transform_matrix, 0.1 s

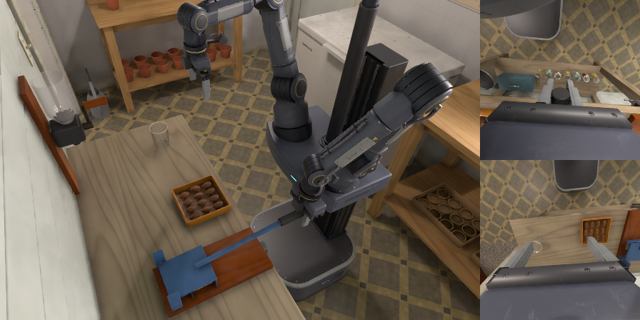R 421 -201 336, 0 0 -100, 0 100 0, 110. L 278 250 73, 5 0 -100, 0 100 0, 26. Camera 729 701 972, -31 -62 -72, -89 45 1
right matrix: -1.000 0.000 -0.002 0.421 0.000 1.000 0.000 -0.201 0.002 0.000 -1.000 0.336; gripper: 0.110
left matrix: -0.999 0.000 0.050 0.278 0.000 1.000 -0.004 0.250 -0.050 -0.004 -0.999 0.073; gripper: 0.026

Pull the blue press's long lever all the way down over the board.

right matrix: -1.000 0.000 -0.001 0.420 0.000 1.000 0.000 -0.201 0.001 0.000 -1.000 0.336
left matrix: -1.000 0.000 0.010 0.276 0.000 1.000 -0.005 0.249 -0.010 -0.005 -1.000 0.054; gripper: 0.000
